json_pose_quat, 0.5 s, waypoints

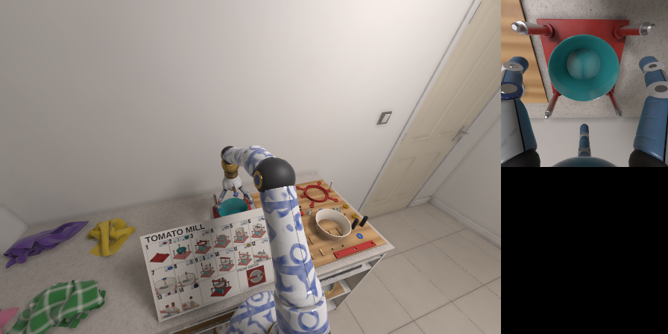R 606 37 1023, 0 2 -100, 51 86 2, 142, tips 0 -92 141, 79 45 142, -78 45 142. Base. Camera 24 125 1621, 78 -24 -57, -30 -96 0
{"arm": {"position": [0.606, 0.037, 1.023], "rotation": [0.003, -0.262, -0.965, -0.010], "gripper": 0.142, "thumb": [0.000, -0.092, 0.141], "index": [0.079, 0.045, 0.142], "middle": [-0.078, 0.045, 0.142]}, "base": [0.000, 0.000, 0.000]}

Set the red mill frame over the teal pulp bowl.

{"arm": {"position": [0.606, 0.037, 1.034], "rotation": [-0.001, -0.261, -0.965, -0.007]}}
